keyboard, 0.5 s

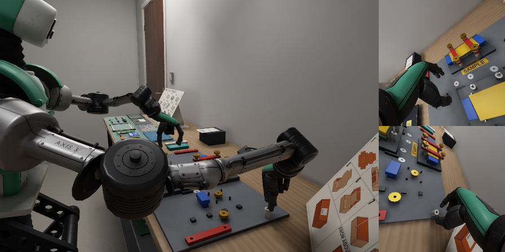R 218 341 554, 1 100 1, 10 -1 100, 14, tips 15 26 124, 15 67 125, 6 44 74, -10 40 66, -21 39 60. L -77 279 874, 0 100 2, -87 1 -49, 62, tips 15 -8 124, 24 -85 125, 6 -85 125, -10 -40 66, -21 -39 60. Base. Camera 400, 0 23 97, 100 -1 0

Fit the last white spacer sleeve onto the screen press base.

L> d10 r17 w109 k1 q3 l1
